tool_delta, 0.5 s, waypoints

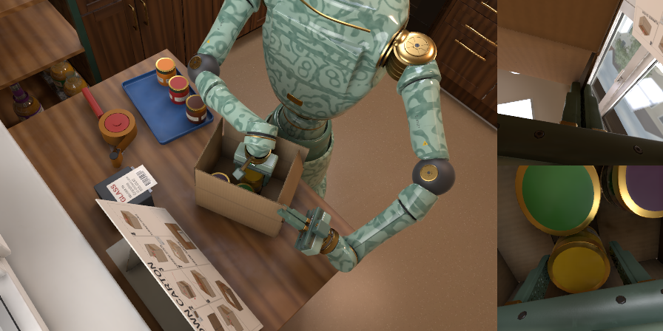R 102 999 558, -1 100 0, -93 -1 36, 75. L 167 871 394, -83 -43 36, -39 0 -92, 2. Base. Camera 1054, 8 86 51, 100 -9 0

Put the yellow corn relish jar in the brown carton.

R501504410500500502500 L500500500500500500498 B500500500
